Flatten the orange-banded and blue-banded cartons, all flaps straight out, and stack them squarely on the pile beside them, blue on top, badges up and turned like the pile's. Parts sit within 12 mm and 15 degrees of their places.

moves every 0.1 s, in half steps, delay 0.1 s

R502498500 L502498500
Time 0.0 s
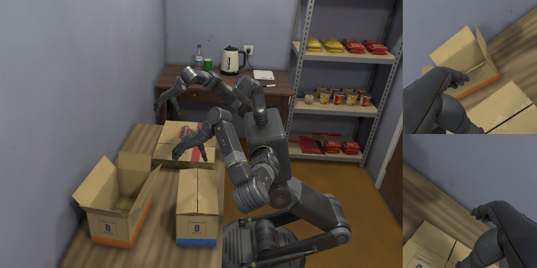C529 R462684628500600500400500505096t515488623i521606624m504606625r487607622l472604602e518666693 L494682525500600500600500495096t515512623i521394624m504394625r487393622l472396602e545670459

R504494501 L504494501
R504482501e502492498 L506484501e494496501
R506470501500500502500e505480497 L506470503500500502500e491486502
R506458501e509468496 L506460503e493474503
R506454501e511462494 L506454501500500502500e497466504
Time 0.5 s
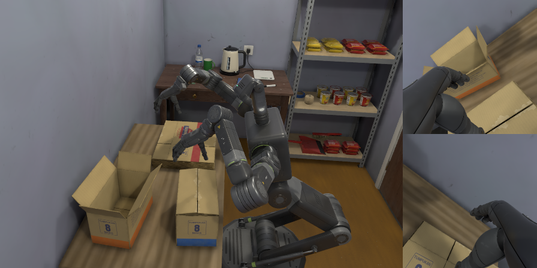C529 R463681628500600500400500505096t515488623i521606624m504606625r487607622l472604602e519664693 L495679525500600500600500495096t515512623i521394624m504394625r487393622l472396602e544669459

R504444501500500502500e514452492 L504444501e497460506
R504448503e512456492 L502448500e495462507
R502452502e512458492 L502452502e497462506
R500456502e511458494 L502458502e504462503
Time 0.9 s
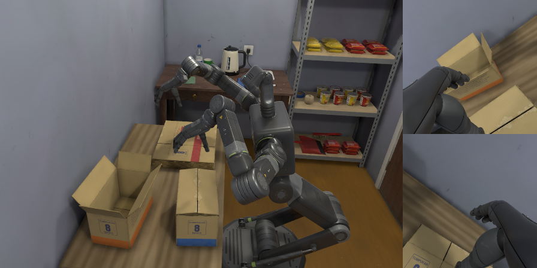C529 R463670628499600500400499505096t515488623i521606624m504606625r487607622l472604602e521655692 L496669525499600500600501495096t515512623i521394624m504394625r487393622l472396602e543661460

R502458500e511456494 L502456502e504460503
R504456501e513454494 L502454502e504458503
R502454502e513452494 L502452500e506456503
R500452502e511452494 L502452500e506458503
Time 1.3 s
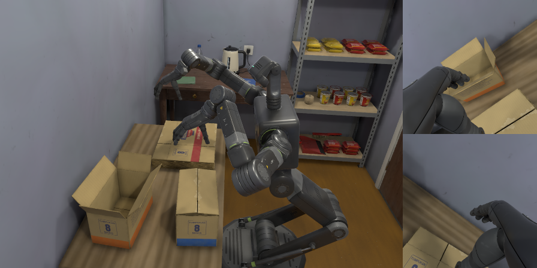C529 R463662628499600500400499505096t515488623i521606624m504606625r487607622l472604602e524646690 L495660525499600500600501495096t515512623i521394624m504394625r487393622l472396602e544653461

R502454502e509454494 L502454502e501460504
R502454502e509454494 L500454502e501460504
R502454502500500500500e509454494 L500454502e501458504
R502454502e509452494 L502452502e501458504
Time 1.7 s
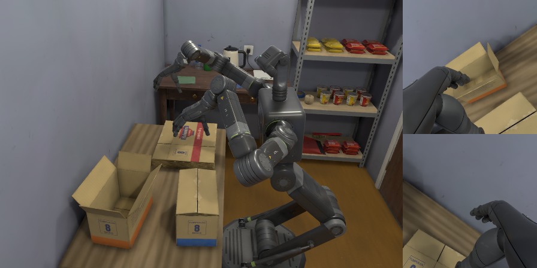C529 R463652628499600500400499505096t515488623i521606624m504606625r487607622l472604602e526636689 L495651525499600500600501495096t515512623i521394624m504394625r487393622l472396602e545644462

R502456500e509454494 L502454502e502460502
R502462500e507460495 L502460500e502466502
R500460502500500500500e505460495 L502460500e502466502
R500456502e507456495 L502456502e499462504
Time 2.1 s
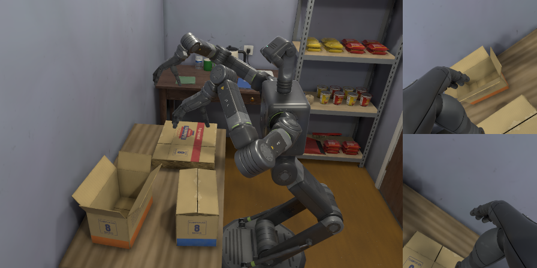C529 R463644628499600500400499505096t515488623i521606624m504606625r487607622l472604602e528627688 L495642525499600500600501494096t515512623i521394624m504394625r487393622l472396602e545636463

R502458502e507458495 L502458502e497464505
R504464503e505466497 L502464502500500498500e495472505
R502466502e503468496 L502464502e495474505
R500466502e503466496 L500464502e495474505
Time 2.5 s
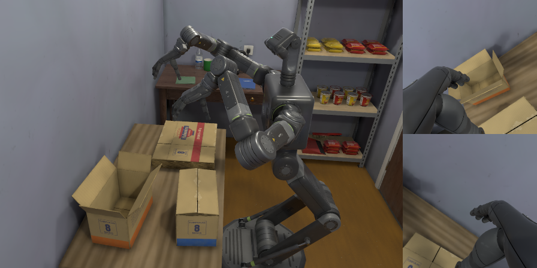C529 R463636628500600500400500505096t515488623i521606624m504606625r487607622l472604602e529619687 L495635525500600500600500495096t515512623i521394624m504394625r487393622l472396602e545630463

R502470502e502468498 L500468500e495478503
R502476500500500500500e502470500 L502476500e498480502
R502484500 L504484503e493490505
L504494503
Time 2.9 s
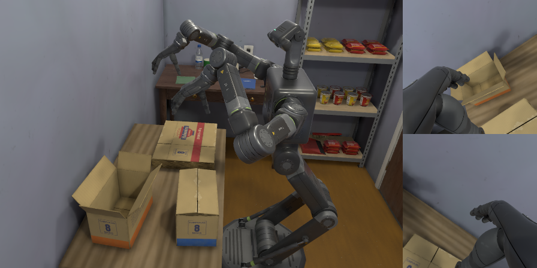C529 R462630628500600500400500505096t515488623i521606624m504606625r487607622l472604602e530612687 L494628525500600500600500495096t515512623i521394624m504394625r487393622l472396602e544625464

hold
hold
hold
hold
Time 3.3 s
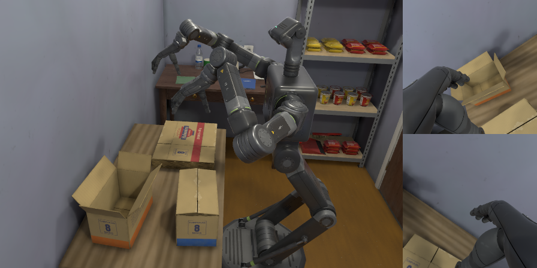C529 R462630628500600500400500505096t515488623i521606624m504606625r487607622l472604602e530611687 L494628525500600500600500495096t515512623i521394624m504394625r487393622l472396602e543625464

E498502
E485518
E463542
E445563
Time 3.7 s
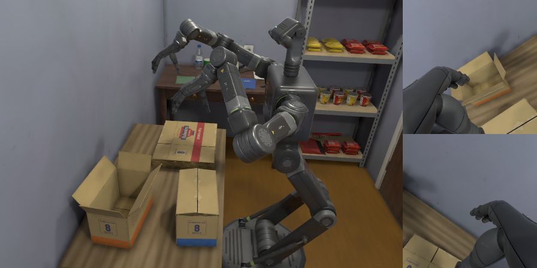C529 R462630628500600500400500505096t515488623i521606624m504606625r487607622l472604602e530611687 L494628525500600500600500495096t515512623i521394624m504394625r487393622l472396602e543625464

E444564
E461545
hold
hold
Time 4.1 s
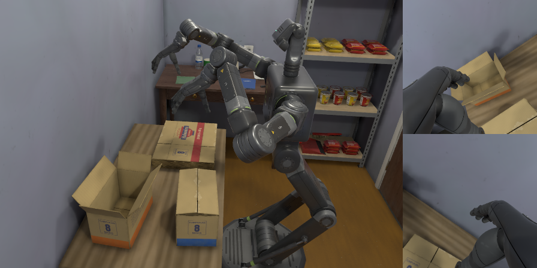C529 R462630628500600500400500505096t515488623i521606624m504606625r487607622l472604602e530611687 L494628525500600500600500495096t515512623i521394624m504394625r487393622l472396602e543625464

hold
hold
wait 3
R504498500498500498500
R504500496494498498500
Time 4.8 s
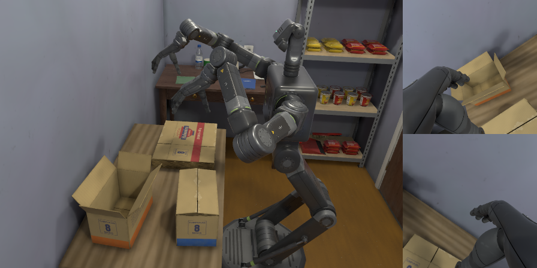C529 R462630628500600500400500505096t515488623i521606624m504606625r487607622l472604602e530611687 L494628525500600500600500495096t515512623i521394624m504394625r487393622l472396602e543625464

R505504490490496499500
R507506484486496497500
R509506477482494495500e502506506
R510506471476494493500e504504508
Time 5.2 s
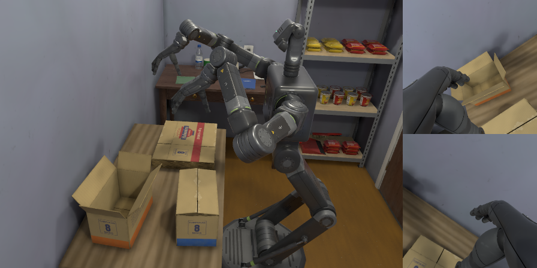C529 R463631626502600494400502503096t515488623i521606624m504606625r487607622l472604602e529613687 L494628525500600500600500495096t515512623i521394624m504394625r487393622l472396602e543625464

R514504465470492492500e507506512
R516504461463492490500e505510512
R518498457459492488500e505516514
R520494453453494486500e505516514
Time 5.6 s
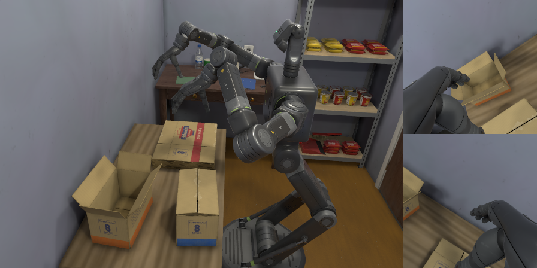C529 R465632618508596475400508497096t515488623i521606624m504606625r487607622l472604602e531614689 L495628525500600500600500495096t515512623i521394624m504394625r487393622l472396602e543625464

R521486451449494485500e507516516
R523476451443496483500e509522520 L502498502
R526464453439498481500e509524520
R524454457433502476500e511526521
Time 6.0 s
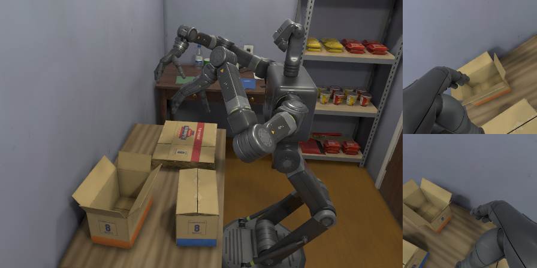C529 R469629606519581444402516489096t515488623i521606624m504606625r487607622l472604602e532617692 L494628525500600500600500495096t515512623i521394624m504394625r487393622l472396602e543625464

R522442465428504470500e511522519
R519432475426508466500e513522521
R517426487426508458500e513528521
R516422499423510450500e513532521
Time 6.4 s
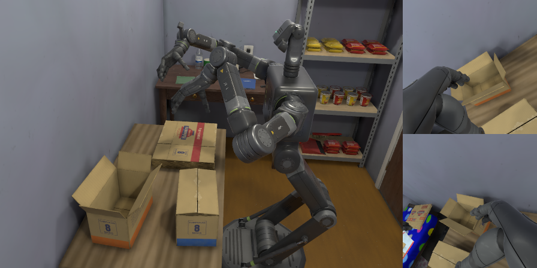C529 R474617597529540413406528481096t515488623i521606624m504606625r487607622l472604602e534622696 L494628525500600500600500495096t515512623i521394624m504394625r487393622l472396602e543625465

R513424511423508440500e513536521
R509424524422506434500e517532523
R504428536424504426500
R495434548426502420500
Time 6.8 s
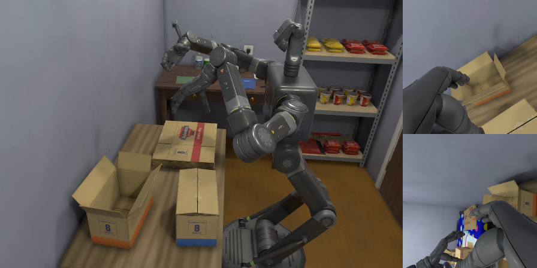C529 R476599598527478406420549465096t515488623i521606624m504606625r487607622l472604602e537628701 L494628525500600500600500495096t515512623i521394624m504394625r487393622l472396602e543625464

R485440561423498416500e521536521
R478454569423496414500e523536521
R470468576425494412500e525536521
R464486580425492408500e525536519
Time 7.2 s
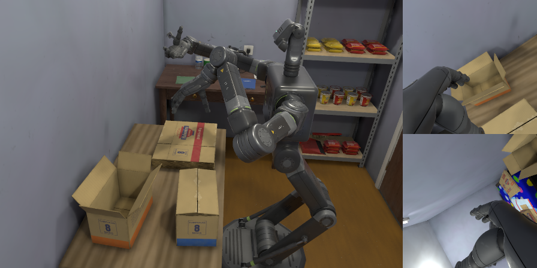C529 R471585611497426433454560435096t515488623i521606624m504606625r487607622l472604602e541635705 L494628525500600500600500495096t515512623i521394624m504394625r487393622l472396602e543625464

R462500580425488406500e525530519
R466514576423480404500
R472524572419474402500
R479528563419470402500
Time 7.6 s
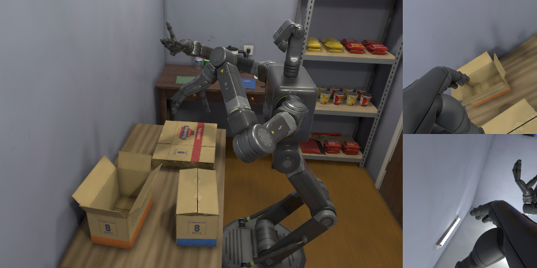C529 R462585628446420474495534406096t515488623i521606624m504606625r487607622l472604602e547642709 L494628525500600500600500495096t515512623i521394624m504394625r487393622l472396602e543625465

R487538553417464402500
R494544544417464404500
R494556540417468402500
R488568543422478396500
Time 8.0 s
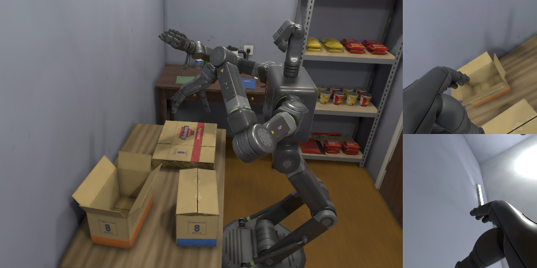C529 R456594640407464491520470407096t515488623i521606624m504606625r487607622l472604602e552647712 L494628525500600500600500495096t515512623i521394624m504394625r487393622l472396602e543625465

R482578543443492403500e518510507
R482580543465504414500e512504505
R486576543482512429500e504506500
R492572544491516436500e498502498
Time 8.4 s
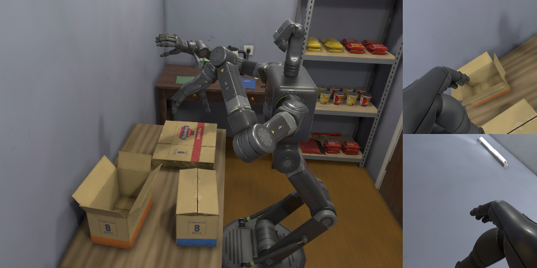C529 R453612649404526487490429430096t515488623i521606624m504606625r487607622l472604602e557650714 L495628525500600500600500495096t515512623i521394624m504394625r487393622l472396602e543625464

R500568546495518440500e500498500
R510564544495518442500e502498502
R520560541495518444500e502496502
R526558539495516446500e498496500
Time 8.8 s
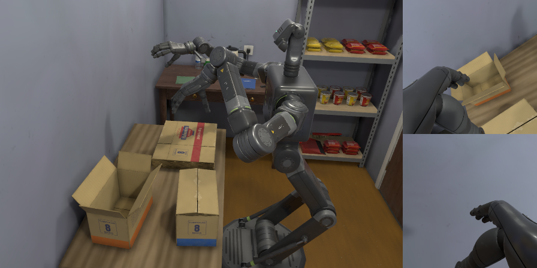C529 R453628658423564494453437438096t515488623i521606624m504606625r487607622l472604602e557650714 L494628525500600500600500495096t515512623i521394624m504394625r487393622l472396602e543625464

R532552536495516450500e502498502
R538546534495516452500e500498500
R540540530496516456500e500498500
R542536528496514458500e496498498
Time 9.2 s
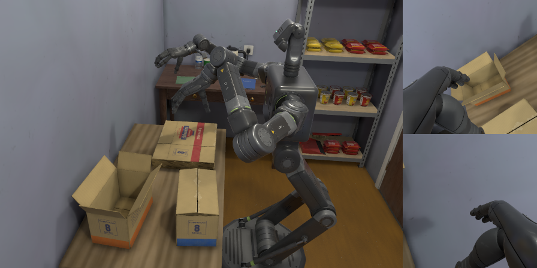C529 R460640666450587498427457447096t515488623i521606624m504606625r487607622l472604602e557650715 L494628525500600500600500495096t515512623i521394624m504394625r487393622l472396602e543625464

R541530526498512462500e498498500
R539524522498510466500e498496500
R537520520500510468500e498496500
R535516518501510472500e496496498
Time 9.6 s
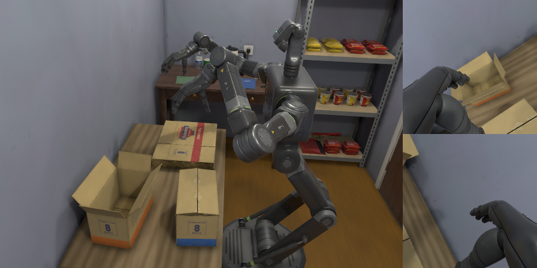C529 R469648671475597499414477455096t515488623i521606624m504606625r487607622l472604602e558649715 L494628525500600500600500495096t515512623i521394624m504394625r487393622l472396602e543625464

R533514516501508476500e498500498
R529510512499508480500
R524508509499506484500
R520504507499504486500
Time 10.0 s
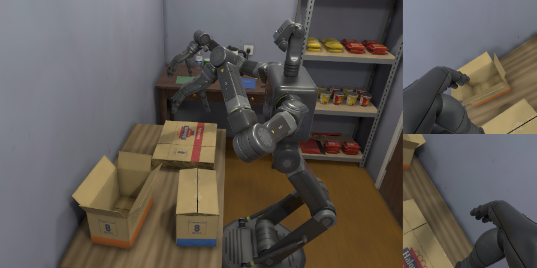C529 R476651675492600500408493460096t515488623i521606624m504606625r487607622l472604602e558649715 L494628525500600500600500495096t515512623i521394624m504394625r487393622l472396602e543625464

R514502505501502490500
R508500504
hold
hold
